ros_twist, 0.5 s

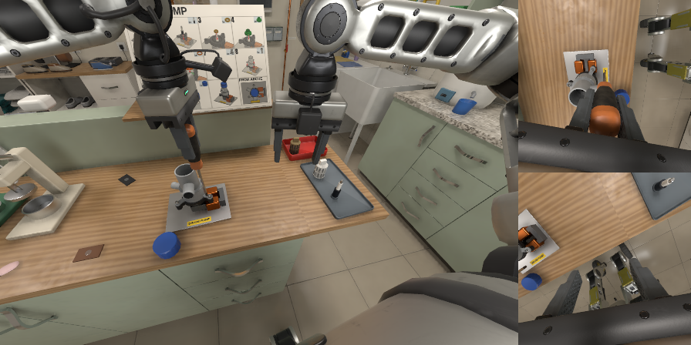R 353 -197 251, 0 1 -100, -41 -91 -1, 68. L 432 1 269, 0 -3 -100, -94 35 0, 29. Base. Head -20 44. Camera 117 -29 474, 68 -25 -69, -34 -94 0

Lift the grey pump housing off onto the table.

right_twist: {linear: {x: 0.042, y: 0.070, z: -0.007}, angular: {x: -0.01, y: 0.01, z: 0.13}}
right_gripper: {position: 0.068}
left_twist: {linear: {x: -0.141, y: 0.182, z: 0.017}, angular: {x: 0.00, y: 0.00, z: -0.35}}
left_gripper: {position: 0.000}
cmd_vel: {linear: {x: 0.000, y: 0.000}, angular: {z: 0.000}}
head: {pan: 0.00, tilt: 0.00}
